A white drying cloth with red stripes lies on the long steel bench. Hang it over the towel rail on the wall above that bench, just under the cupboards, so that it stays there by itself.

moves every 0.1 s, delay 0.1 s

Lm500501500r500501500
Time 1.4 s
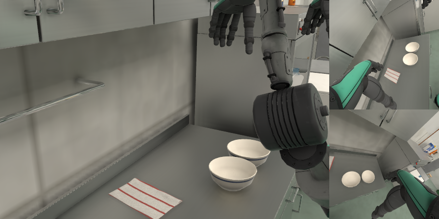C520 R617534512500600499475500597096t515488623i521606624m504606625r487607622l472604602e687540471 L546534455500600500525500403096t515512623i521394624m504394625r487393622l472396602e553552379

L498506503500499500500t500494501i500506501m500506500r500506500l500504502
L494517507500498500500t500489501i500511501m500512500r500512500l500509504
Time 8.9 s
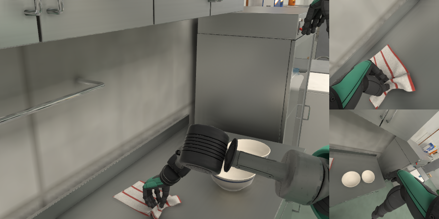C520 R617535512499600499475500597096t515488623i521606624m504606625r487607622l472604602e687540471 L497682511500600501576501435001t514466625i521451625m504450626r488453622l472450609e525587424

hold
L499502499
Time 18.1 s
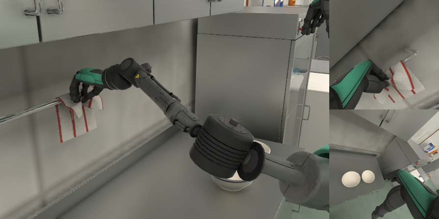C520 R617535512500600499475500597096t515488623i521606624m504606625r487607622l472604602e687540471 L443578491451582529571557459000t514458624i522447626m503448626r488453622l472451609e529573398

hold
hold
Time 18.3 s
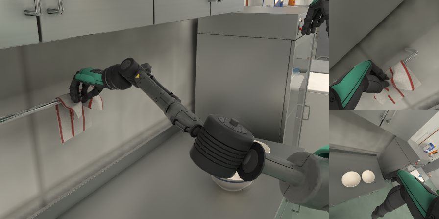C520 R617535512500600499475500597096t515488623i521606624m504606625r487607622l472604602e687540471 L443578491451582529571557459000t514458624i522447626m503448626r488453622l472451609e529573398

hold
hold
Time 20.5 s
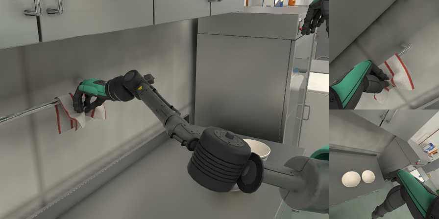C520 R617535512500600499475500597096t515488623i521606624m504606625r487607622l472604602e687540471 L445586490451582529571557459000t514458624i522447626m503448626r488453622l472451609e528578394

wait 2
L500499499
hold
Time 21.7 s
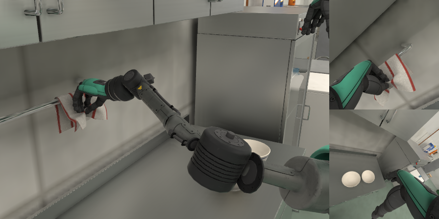C520 R617535512500600499475500597096t515488623i521606624m504606625r487607622l472604602e687540471 L445586490451582529571557459000t512468625i520456623m504454624r488453622l472451609e528578394

Lt496526497
hold
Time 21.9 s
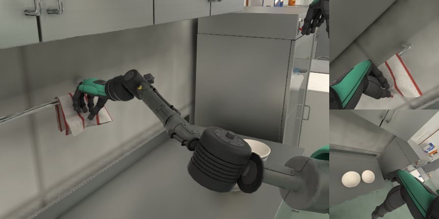C520 R617535512500600499475500597096t515488623i521606624m504606625r487607622l472604602e687540471 L445586490451582529571557459014t507495626i519471615m505461620r488453622l472451609e528578394

hold
hold
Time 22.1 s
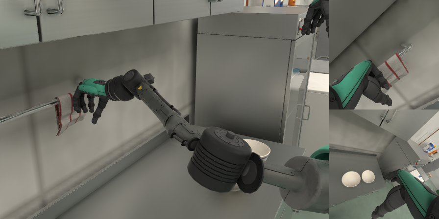C520 R617535512500600499475500597096t515488623i521606624m504606625r487607622l472604602e687540471 L445586490451582529571557459022t505503624i519472615m505461620r488453622l472451609e528578394

hold
hold
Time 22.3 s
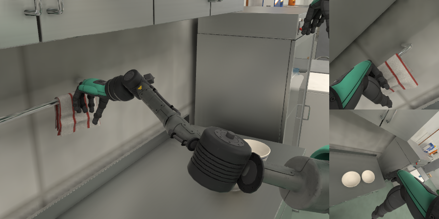C520 R617535512500600499475500597096t515488623i521606624m504606625r487607622l472604602e687540471 L445586490451582529571557459024t505505624i519472615m505461620r488453622l472451609e528578394

L506500496t508482501i501486507m499482505r499484501l498489502e502499494
L513500493t510485501i503459512m499456507r499468500l501470501e504499487
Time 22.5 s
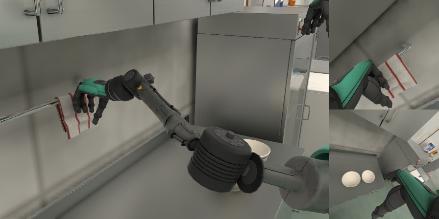C520 R617535512500600499475500597096t515488623i521606624m504606625r487607622l472604602e687540471 L445586490451582529571557459024t505505624i519472615m505461620r488453622l472451609e528578394

L521499488t508492500i502450510m500462505r499467500l501466500e506498481
L526498485i501465503r501479499l503480500e510495476
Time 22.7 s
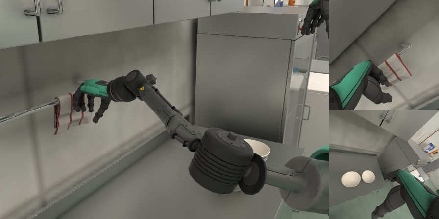C520 R616535512500600499475501597096t515488623i521606624m504606625r487607622l472604602e687540471 L447586489451582529571557459029t512492625i520455622m504440625r486437623l470438611e529577392

L532499481i500479499m500490499r501490499l501489498
L536500480i500491499l500495499
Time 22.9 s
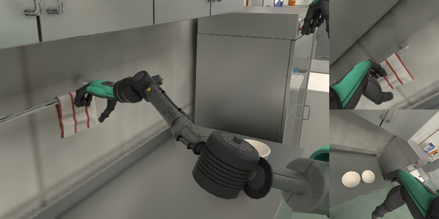C520 R617535512500600499475501597096t515488623i521606624m504606625r487607622l472604602e686541471 L452586486450582529571557459055t515491625i521424626m504420626r487418622l472417610e531577387

L535500480
L531500481r500499500
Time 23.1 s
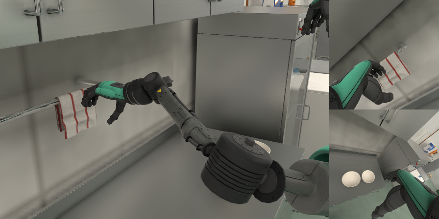C520 R617535512500600499475501597096t515488623i521606624m504606625r487607622l472604602e686541470 L459586482450582529571558459062t515492624i521416626m504415626r487415622l473414610e534575380

L525500485
L519500489
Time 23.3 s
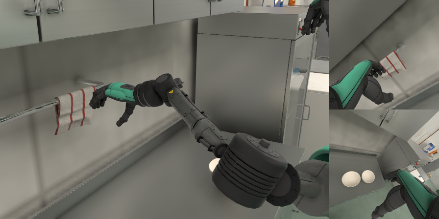C520 R617534512500600499475501597096t515488623i521606624m504606625r487607622l472604602e686541470 L465586478450582529571558459063t515492624i521415625m504414626r487414622l472412609e538573375

L510500495
hold
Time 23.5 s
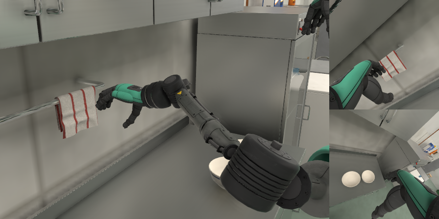C520 R617535512500600499475500597096t515488623i521606624m504606625r487607622l472604602e686541470 L470586475450582529571558459063t515492624i521415625m504414626r487414622l472412609e541572372

hold
L500500500
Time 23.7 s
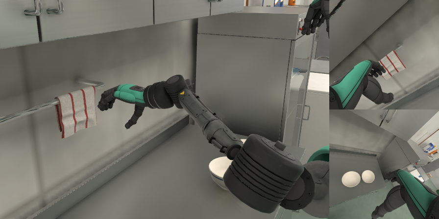C520 R617535512500600499475500597096t515488623i521606624m504606625r487607622l472604602e686541470 L471586475450582529571557459063t515492624i521415625m504414626r487414622l472412609e541572371

hold
hold
